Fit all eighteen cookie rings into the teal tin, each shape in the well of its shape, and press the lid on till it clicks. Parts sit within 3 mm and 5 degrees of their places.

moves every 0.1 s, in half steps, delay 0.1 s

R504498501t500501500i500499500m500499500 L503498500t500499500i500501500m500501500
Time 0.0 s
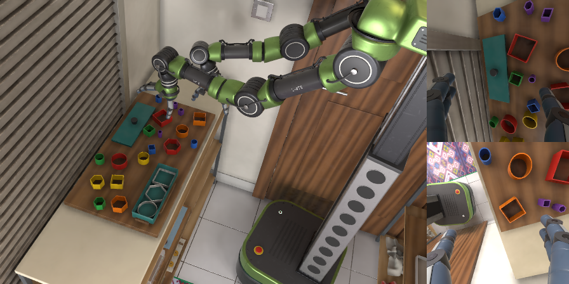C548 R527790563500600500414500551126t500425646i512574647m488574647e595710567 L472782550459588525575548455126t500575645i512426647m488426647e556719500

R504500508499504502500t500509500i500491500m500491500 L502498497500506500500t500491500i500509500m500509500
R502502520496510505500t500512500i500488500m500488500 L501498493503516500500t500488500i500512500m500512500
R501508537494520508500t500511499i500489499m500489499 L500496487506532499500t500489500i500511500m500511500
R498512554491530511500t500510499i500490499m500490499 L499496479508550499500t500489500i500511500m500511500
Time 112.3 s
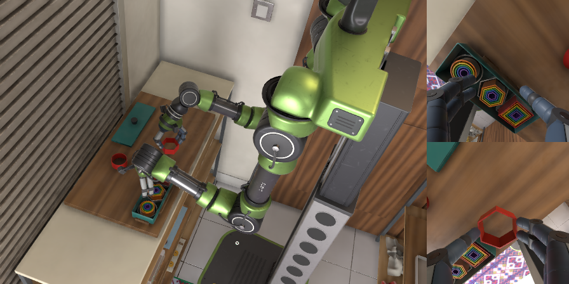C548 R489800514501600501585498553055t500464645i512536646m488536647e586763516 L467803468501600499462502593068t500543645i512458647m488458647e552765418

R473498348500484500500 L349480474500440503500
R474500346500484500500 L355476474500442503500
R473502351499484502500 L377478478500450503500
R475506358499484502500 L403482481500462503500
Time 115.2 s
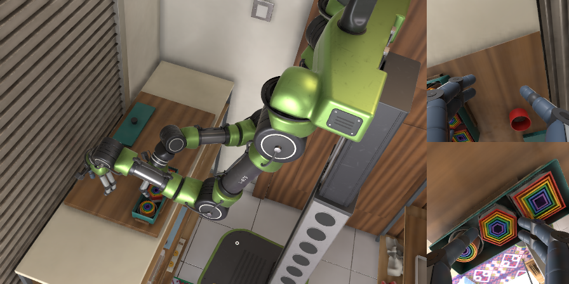C548 R480810470501600502574498567062t500460645i512540647m488540647e573759504 L433797463500600500425500566069t500543645i512458647m488458647e527760424

hold
R500488497
R500474500t500504500i500496500m500496500
R492460519t500512500i500488500m500488500
R482458545500502500500t500512500i500488500m500488500
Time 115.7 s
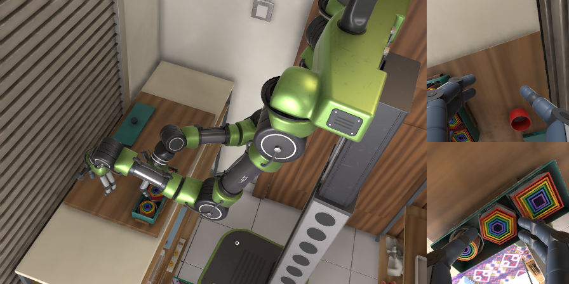C548 R480809470501600502574498567061t500460645i512539647m488539647e573759504 L433797463500600500425500566069t500543645i512458647m488458647e527760424

R468468582500504500500t500502500i500498500m500498500
R457482612500506500500t500506499i500495499m500495499
R450494637501508498500t500501500i500499500m500498500
R444500650501508498500t500505499i500496499m500495499 L502504501500502500500
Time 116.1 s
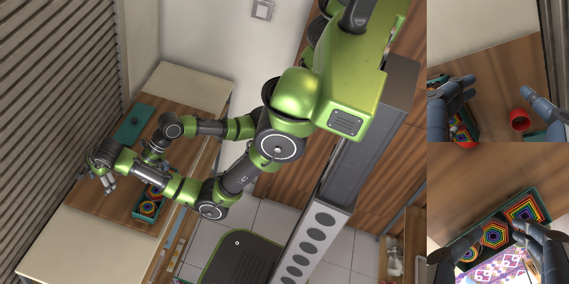C548 R476803480501600501575498566043t500470645i512530647m488530647e571758507 L433797463500600500425500566069t500543645i512458647m488458647e527760424

R442502656501508498500t500501500i500498500m500498500 L505508522500510500500
R441500658500508500500t500502500m500498500 L511514550500522500500
R442502659502508501500t500500501m500499500 L519522595500540500500
R441500660502508501500t500502500i500498500m500498500 L528528632498558499500
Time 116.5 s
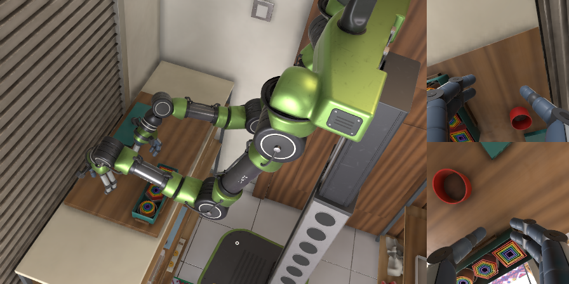C548 R467803505502600501578498562036t500473645i512527646m488526646e565756514 L434798466500600500428500569069t500543645i512458647m488458647e526760425

R441500660502508501500t500499500i500499500m500501500 L534526660498568499500
R441500660501508498500m500501500 L534524665498572499500
R445504656503508500500m500501500 L532524643501562498500
R448508645503508500500 L525528610501548498500
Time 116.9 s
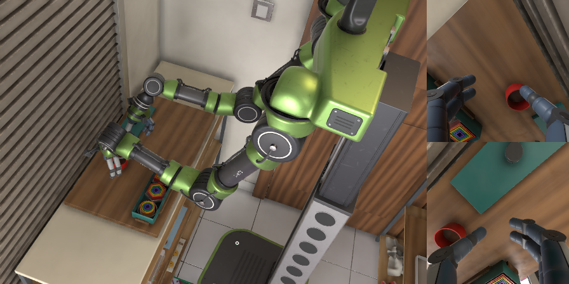C548 R458803531502600501581497559036t500473645i512526646m488526646e555751523 L438802489500600498454502589069t500543645i512458647m488458647e522757433

R457520622502506501500 L517524565503530500500
R466528593
R479524558 L504506508
R490514528502502501500
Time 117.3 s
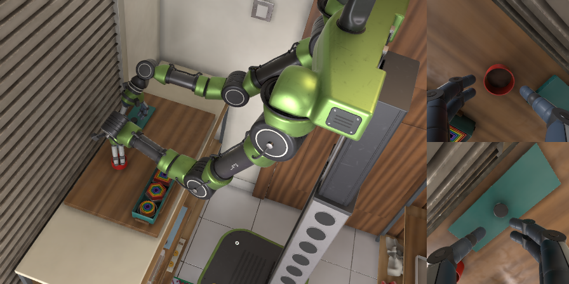C548 R451805552503600501583497556036t500473645i512526646m488526646e545742533 L442806503500600498474502597069t500543645i512458647m488458647e519754439

hold
hold
hold
hold
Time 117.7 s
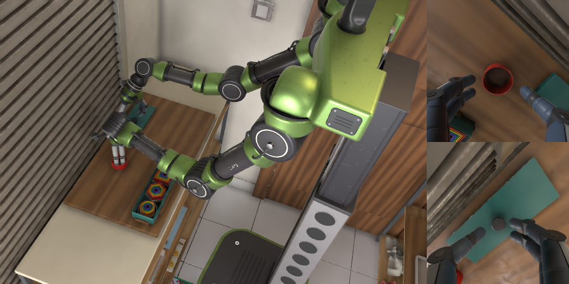C548 R449807556502600502583497555036t500473645i512526646m488526646e543739535 L442806503500600499475501597069t500543645i512458647m488458647e519754439

L501512498
L502522497
L502532497
L502536497t500496500i500504500m500504500
L501536496t500495500i500505500m500505500
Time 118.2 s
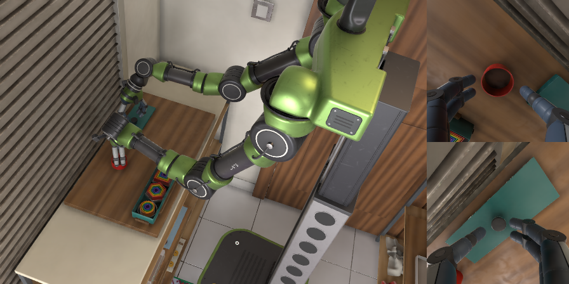C548 R449807556502600502583497555036t500473645i512526646m488526646e543739535 L442808504500600499475501597069t500543645i512458647m488458647e519754439

L500530497500500500500t500495500i500505500
Lt500495500i500505500m500505500
L500510497t500495500i500505500m500505500
Lt500495500i500505500m500505500
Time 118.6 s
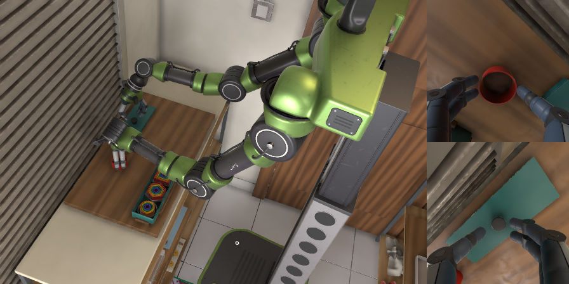C548 R449807556502600502583497555036t500473645i512526646m488526646e543739535 L442813503500600499475502597058t500538645i512463647m488463647e519754439

Lt500500501i500501500m500501500
Lt500497499i500502499m500503499
Lt500493499i500505499m500505499
Lt500490498i500507499m500507499
hold
L502494497m500508499
L502484497
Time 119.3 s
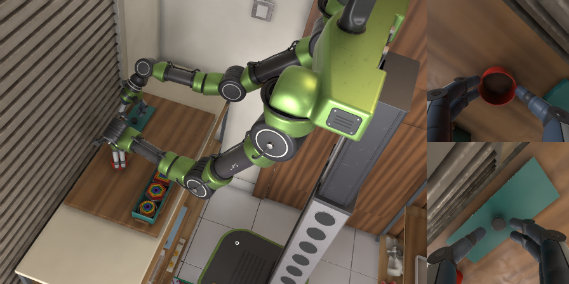C548 R449807556502600502583497555036t500473645i512526646m488526646e543739535 L442813504500600499475501597053t500535645i512465646m488465647e519754439

L501468496i500507499
L500450497
L506440487500498500500
L518438468500496500500
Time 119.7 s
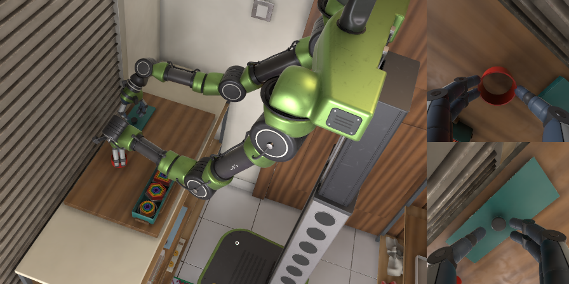C548 R449807556502600502583497555036t500473645i512526646m488526646e543739535 L442809503500600499475501597053t500535645i512465646m488465647e519754439

L537448440500492500500
L555464411498490499500
L570480387498488499500
L579492371500486497500
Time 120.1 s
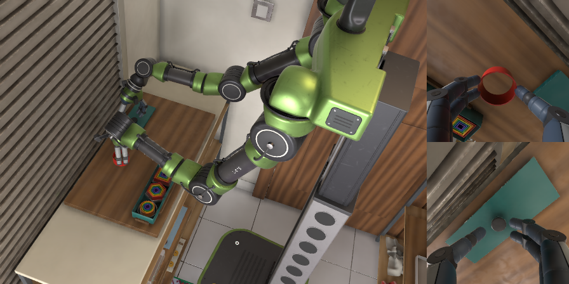C548 R449807556502600502583497555036t500473645i512526646m488526646e543739535 L446800497500600499472501596053t500535645i512465646m488465647e524758434

L586500364501484498500
L588502361500484500500
L587504362498484499500
L584504365498484499500
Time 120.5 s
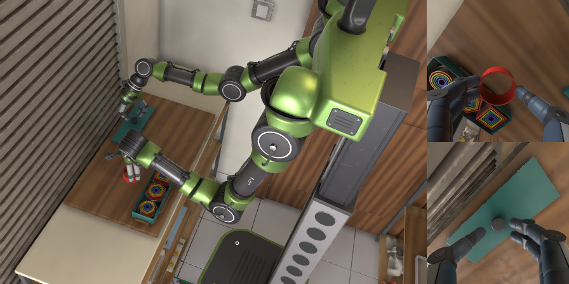C548 R449807556502600502583497555036t500473645i512526646m488526646e543739535 L459799476500600499464501593053t500535645i512465646m488465647e541764423

L576512379498486499500
L563526399498488499500
L543530430498492499500
L524524457
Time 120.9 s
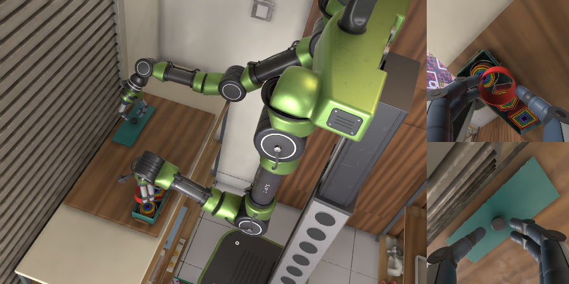C548 R449807556502600502583497555036t500473645i512526646m488526646e543739535 L471800457500600499457501590053t500535645i512465646m488465647e558765415

hold
hold
hold
hold
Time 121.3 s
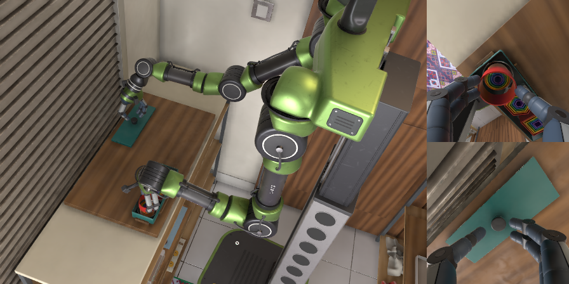C548 R449807556502600502583497555036t500473645i512526646m488526646e543739535 L474803452501600499455501589053t500535645i512465646m488465647e563765414

R502510497 L500506497
R502520497 L500512497
R501532498 L498524496
R500536497t500504500i500497500m500496500 L498530496
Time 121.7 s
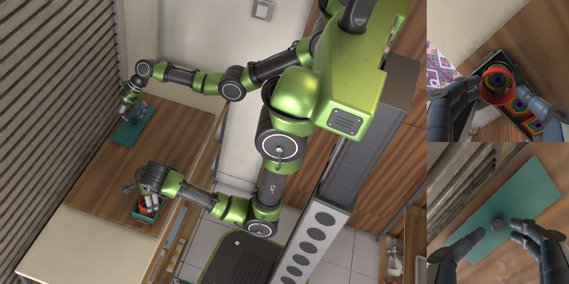C548 R449809556502600502583497556036t500473645i512526646m488526646e543739535 L474804452501600498455502589053t500535645i512465646m488465647e563765414

R500534497i500496500m500495500 L501532496
R500528497500500500500t500504500i500496500 L501528496t500493499i500505499m500506499
Rt500504500i500496500m500495500 Lt500498500i500502500m500502500
Rt500504500i500496500m500495500 L500512497t500501500i500499500m500499500
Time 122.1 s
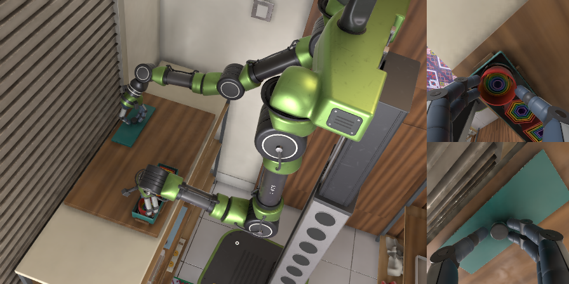C548 R449814556502600502583497556028t500477645i512522646m488522646e542738535 L474808452501600498455502589053t500535645i512465646m488465647e563765414

Rt500504500i500496500m500495500 Lt500502500i500498500m500498500
Rt500504500i500496500m500501500 Lt500503500i500497500m500497500
Rt500499500i500499500m500501500 Li500497500m500497500
Rt500503499i500499500m500497499 L501502496
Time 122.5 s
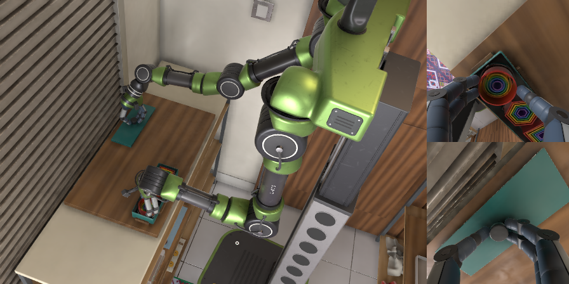C548 R449814556502600502583497555022t500480646i512519647m488520647e541737535 L474809452501600498455502589058t500538645i512463646m488464647e563765414

Rt500506498i500496499m500494499 Lm500497500
Rt500504499i500498499m500496499 Li500498500
Rt500504499i500497499m500496499 Li500497500m500497500
Rt500505499i500497499
Rm500495499 Lm500497500
Ri500496499
Rt500506498 Lm500497500
hold
R502494497t500509497i500493498m500492498 L501498496i500497500
R502480497t500514494i500489496m500488495 L501490496
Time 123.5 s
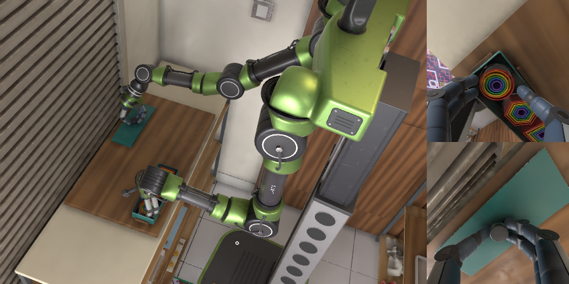C548 R449815556502600502583497555020t500481645i512518646m488518647e541737535 L474809452501600498455502589060t500539645i512462646m488462647e564765414

R501460498 L489478494500502500500
R500440497t500514495i500489496m500488496 L468466492500504500500i500501500m500500501
R504434485 L433462490500508500500m500501500
R514442463t500515494i500487496m500487496 L396466486502512501500t500501500m500502500
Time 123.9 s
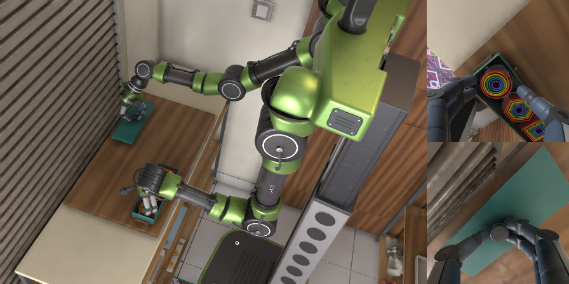C548 R449808556502600502583497556018t500482644i512518646m488517646e543739535 L471805451501600498456502590062t500539645i512460646m488459647e562765415

R528462430t500517493i500485495m500485495 L367470481502514501500
R541480394t500519492i500484494m500483494 L352466477502516501500
R552492367 L361462479502516501500
R561498347 L387464481502512501500
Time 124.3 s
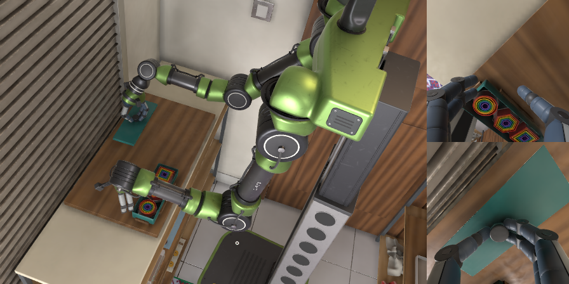C548 R453802545502600502583497555017t500482645i512517646m488517646e548745530 L451800449500600499463501593062t500540645i512461646m488461647e543764418

R564498339m500484494 L423474487502508501500
R568500334 L458486492
R565500335
R567502333
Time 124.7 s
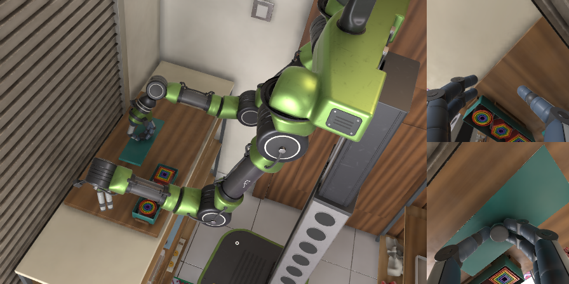C548 R463802520502600502583497556017t500482645i512517646m488517646e560754520 L439795448500600500467500594062t500540645i512461646m488461647e527761419

R565502335500500497500 L498502496
R565502335
R563500338
R562500342
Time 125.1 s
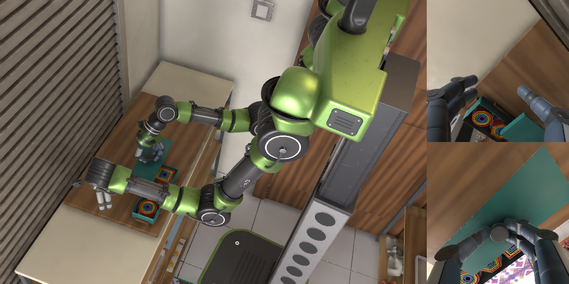C548 R473802494503600502583496555017t500482645i512517646m488517646e569758511 L438795448500600500467500594062t500540645i512461646m488461647e527760419

R555502357
R545502382 L501502498
R533502417
hold
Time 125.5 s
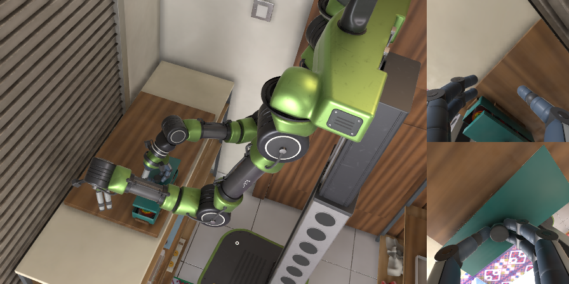C548 R481802472503600502583496555017t500482645i512517646m488517646e574759505 L438795448500600500467500594062t500540645i512461646m488461647e527760419

R509502476
R502502491
hold
hold
hold
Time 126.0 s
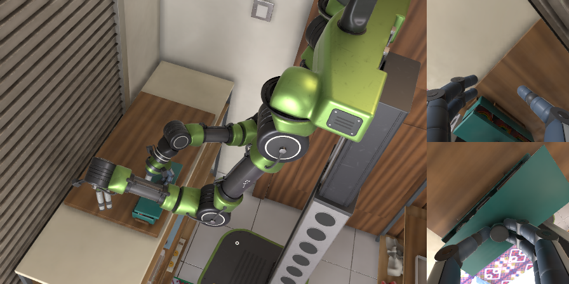C548 R483802468503600502583496556017t500482645i512517646m488517646e574759503 L438795448500600500467500594062t500540645i512461646m488461647e527760419

hold
R495506503497502510500
R491512508493502518500
R491520508495502516500
R492524504497502510500
R490520497
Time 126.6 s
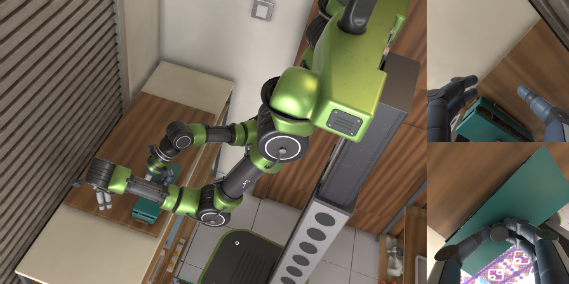C548 R482803469497600500584503555017t500482645i512517646m488517646e577761505 L438795448500600500467500594062t500540645i512461646m488461647e527760419

R486514492
R486510492500500497500
R491508493501500493500
R494510495500500490500
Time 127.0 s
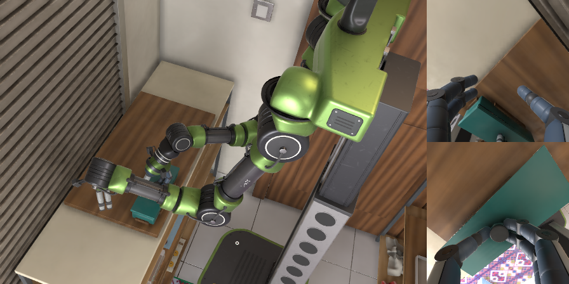C548 R480805469495600499584504554017t500482644i512517646m488517646e577760505 L438795448500600500467500594062t500540645i512461646m488461647e527760419

R495510496502500488500
R497514498
R501516498
hold
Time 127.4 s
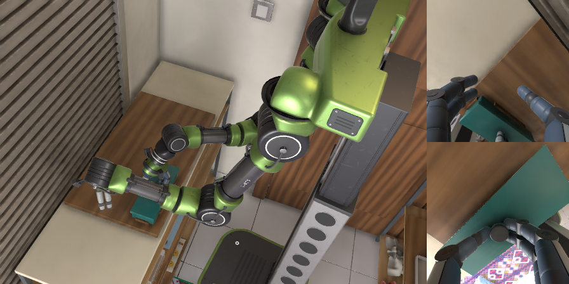C548 R479807469501600500584499554017t500483644i512517646m488517646e573759504 L438795448500600500467500594062t500540645i512461646m488461647e527760419

hold
hold
R501514498
R501520498
R501526498
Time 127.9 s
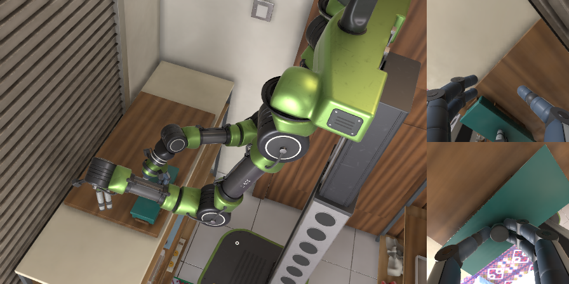C548 R479808469501600500584499554017t500483644i512517646m488517646e573759504 L438795448500600500467500594062t500540645i512461646m488461647e527760419

R501530498
R501532498
R501532498
hold
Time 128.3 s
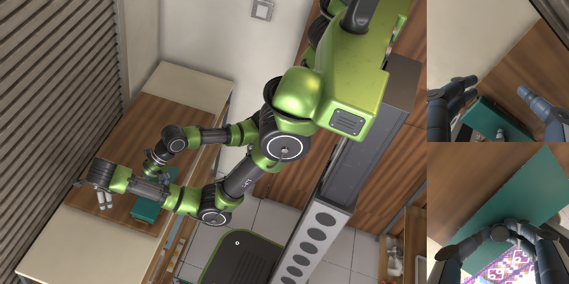C548 R479808469501600500584499554017t500483644i512518646m488517646e573759504 L439795448500600500467500594062t500540645i512461646m488461647e526760419

R504530498
R504522498
R504514498
R504506498
R504500498
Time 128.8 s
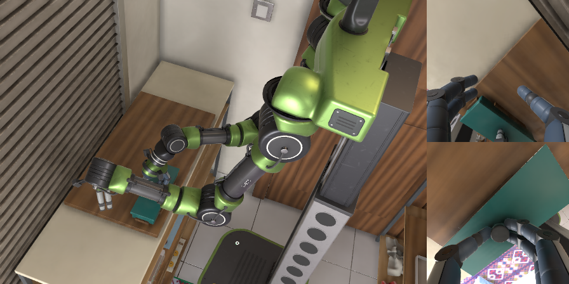C548 R479808469501600500584499554017t500483644i512518646m488518646e573759504 L438795448500600500467500594062t500540645i512461646m488461647e526760419

R504498498
hold
R502502497
R501506498
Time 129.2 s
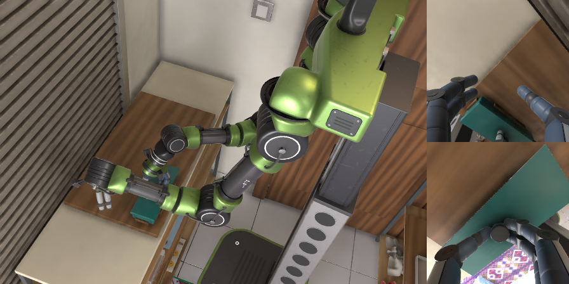C548 R480808469502600500584499554017t500483644i512517646m488517646e574759504 L438795448500600500467500594062t500540645i512461646m488461647e527760419

hold
R500506497
hold
hold
R500504497
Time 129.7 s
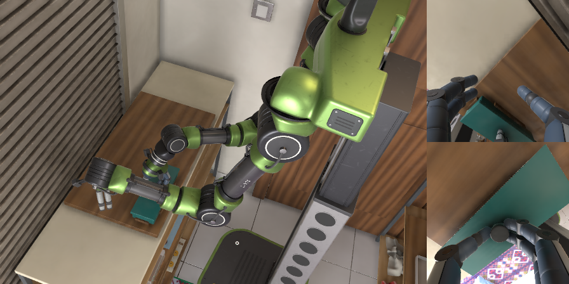C548 R480808469502600500584499554017t500483644i512517646m488517646e573759504 L438795448500600500467500594062t500540645i512461646m488461647e527760419

Rt500514494i500489496m500488496
R500502497t500505498i500496499m500496499
Rt500499500i500501500m500501500
Rt500498500i500502500m500502500
Rt500497500i500503500m500503500
Rt500496500i500504500m500504500
Rt500488501i500511500m500512500
Rt500486501i500511500m500513500
Rt500487501i500507500m500509500
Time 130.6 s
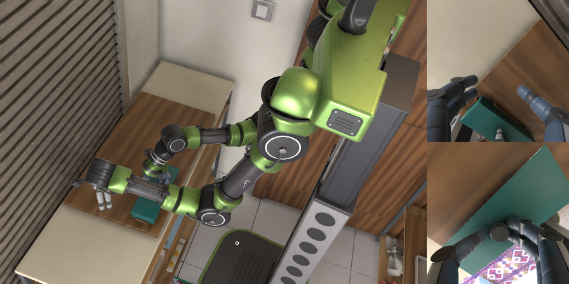C548 R480808469502600500584499554030t500477645i512524646m488523646e573759504 L438795448500600500467500594062t500540645i512461646m488461647e527760419

Rt500490500i500502500m500502500
Rt500494500
R500500497
R500494497t500499501
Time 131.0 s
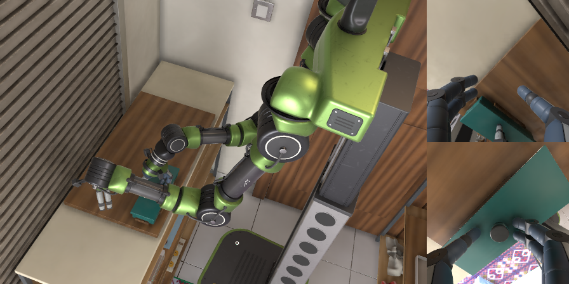C548 R480808469502600500584499554050t500464645i512530646m488531646e574759504 L438795448500600500467500594062t500540645i512461646m488461647e527760419

R500476497t500501501
R502456497t500505500
R509436495t500505500
R517422491t500504500
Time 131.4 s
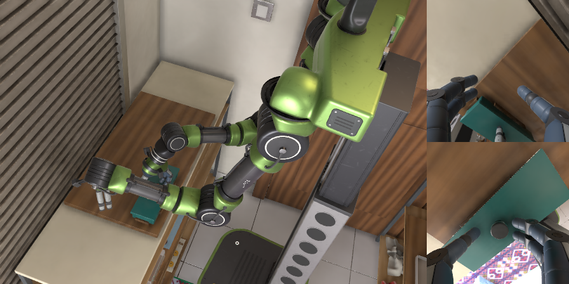C548 R480805469502600500584499554049t500464646i512530646m488530646e573759504 L438795448500600500467500594062t500540645i512461646m488461647e527760419

R523418490
R524420489
R520436491
R515452491
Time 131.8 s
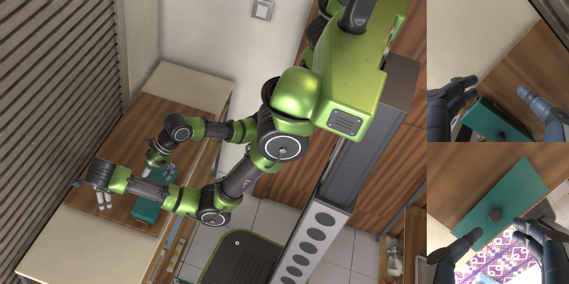C548 R483792468501600500584499554045t500468646i512530646m488530646e574759503 L438795448500600500467500594062t500540645i512461646m488461647e527760419

R509474495
R504488495
hold
hold
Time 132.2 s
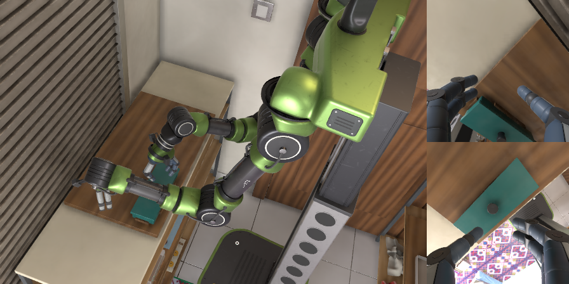C548 R485786468502600500584499554045t500468646i512530646m488530646e573759503 L438795448500600500467500594062t500540645i512461646m488461647e527760419

hold
hold
hold
hold
